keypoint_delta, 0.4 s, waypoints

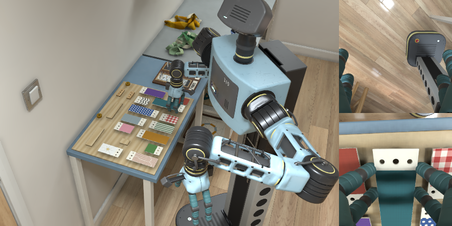R 50 1248 1431, 0 100 0, -39 0 -92, 45, tips 19 -30 131, 19 31 131, -19 31 131, -19 -30 131. L 78 892 632, 0 100 0, -35 0 94, 112, tips 19 66 131, 19 -66 131, -19 -66 131, -19 66 131. Base. Camera 1288, 1 67 74, 100 -2 0

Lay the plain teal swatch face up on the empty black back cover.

R497465570518500466482500534t500513497i500479495m500479495r500520495 L500500500 B500500500
